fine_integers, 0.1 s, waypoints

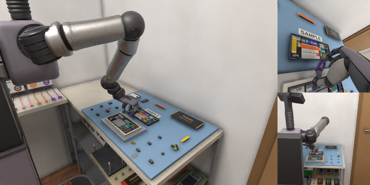R 391 -158 50, 3 1 -100, 73 -69 2, 19, tips 14 17 91, 14 60 92, 5 38 53, -9 35 47. Base. Camera -28 -756 486, 56 72 -40, 78 -62 -2
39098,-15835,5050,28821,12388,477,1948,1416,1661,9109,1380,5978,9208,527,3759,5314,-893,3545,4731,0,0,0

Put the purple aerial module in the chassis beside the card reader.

35249,-17179,4690,31426,815,520,435,1364,2183,8879,1511,5097,8901,529,3764,5309,-895,3548,4722,-42,19,0
